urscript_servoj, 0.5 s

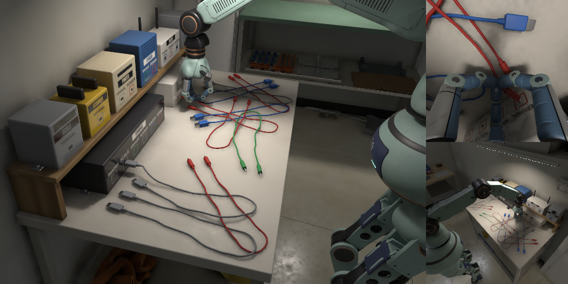R joints 12 62 58 1 55 -24, 635 -134 25, 0 0 -100, 98 20 0, 0, tips 0 -7 132, 8 5 132, -7 2 131. Torso joints 307. Base. Camera 324 915 565, 19 -82 -54, -97 -25 4
servoj([0.2039, 1.0796, 1.0142, 0.0255, 0.9582, -0.4231])
rq_move(255)
set_thumb([0.000, -0.007, 0.132])
set_index([0.008, 0.005, 0.132])
set_middle([-0.007, 0.002, 0.131])
set_torso([0.307])
set_base([0.000, 0.000, 0.0000])

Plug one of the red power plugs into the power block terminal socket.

servoj([0.2078, 1.1119, 0.9676, 0.0272, 0.9640, -0.4103])
set_thumb([0.000, 0.004, 0.123])
set_index([-0.008, -0.005, 0.119])
set_middle([0.008, -0.005, 0.119])
